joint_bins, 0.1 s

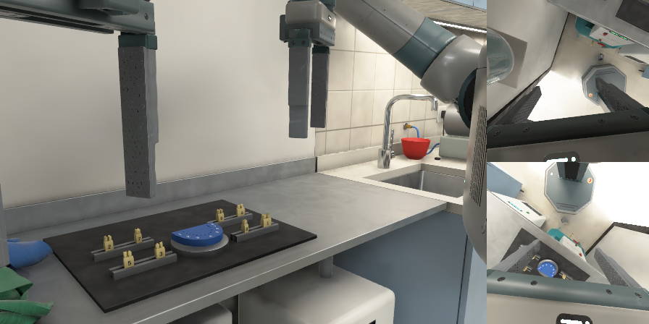R joints 127 13 -89 119 -54 81 -76, 361 33 272, 0 0 -100, 0 100 0, 128. L joints -5 127 12 118 125 -78 30, 430 436 253, 0 0 -100, 0 -100 0, 128. Torso joints 692. Base. Camera 233 643 336, 35 -92 -19, -93 -36 0

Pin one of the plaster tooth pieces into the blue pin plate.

128 128 126 129 125 128 129 175 128 128 128 128 128 128 128 255 128 128 128 128
